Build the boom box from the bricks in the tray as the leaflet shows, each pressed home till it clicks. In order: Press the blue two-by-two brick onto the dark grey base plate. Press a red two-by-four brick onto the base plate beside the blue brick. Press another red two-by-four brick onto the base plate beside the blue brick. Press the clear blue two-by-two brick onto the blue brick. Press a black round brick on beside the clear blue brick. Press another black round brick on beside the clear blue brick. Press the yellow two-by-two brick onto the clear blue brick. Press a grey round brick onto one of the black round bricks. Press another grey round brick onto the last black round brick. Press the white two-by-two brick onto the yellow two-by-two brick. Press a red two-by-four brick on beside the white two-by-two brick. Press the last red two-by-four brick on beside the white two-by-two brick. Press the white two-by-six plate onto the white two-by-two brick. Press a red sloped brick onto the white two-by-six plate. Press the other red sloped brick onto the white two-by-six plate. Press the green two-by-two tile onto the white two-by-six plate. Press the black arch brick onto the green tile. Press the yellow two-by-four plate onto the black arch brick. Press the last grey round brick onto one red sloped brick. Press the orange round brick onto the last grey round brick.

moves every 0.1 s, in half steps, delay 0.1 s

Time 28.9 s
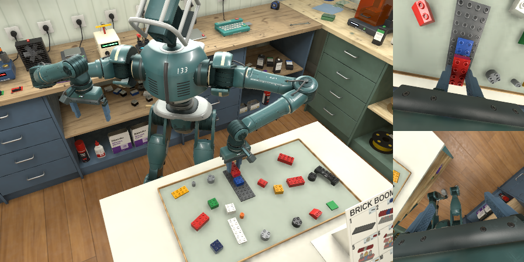C543 R399672454500600499402501518110e344652493 L533731439500600500408500461030e596657473

L500500500
hold
L500502500
L500504502
L500508500
L500514500
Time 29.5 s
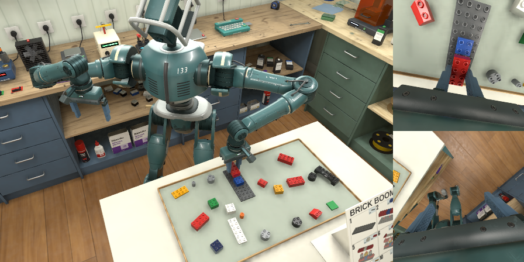C543 R399672454500600499402501518110e344652493 L532732439500600500408500461030e596657473

L500516498
L502516498
L502512498
L500508498
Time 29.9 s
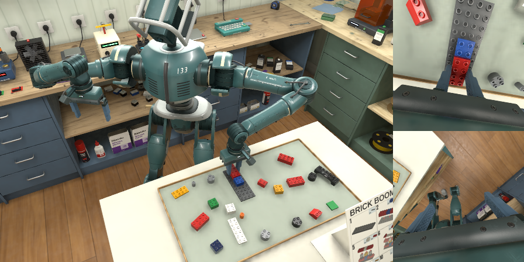C543 R399672454500600499402501518110e344652493 L533736438500600500408500461030e596658472

L500512500
L500518500
L500524500
L500530500e498514494
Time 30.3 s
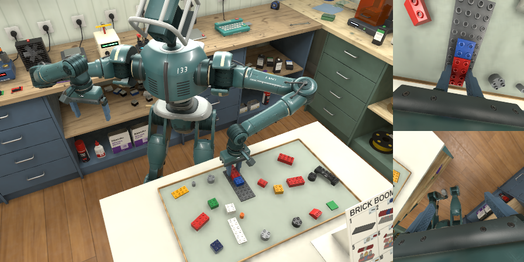C543 R399672455501600499402501518110e344652493 L533737438500600499408500461030e595658471

L500528502
hold
hold
L500514502
L500502500502498502514
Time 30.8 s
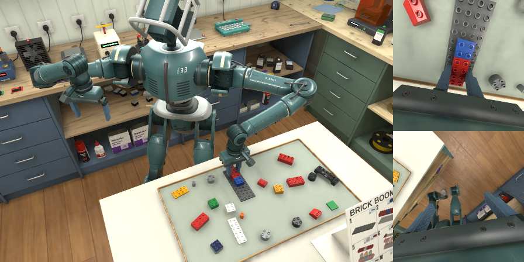C543 R399673455501600499402501518110e344652493 L533737438501600499408500461030e596659472

L500500500502498502512
hold
hold
L498496500
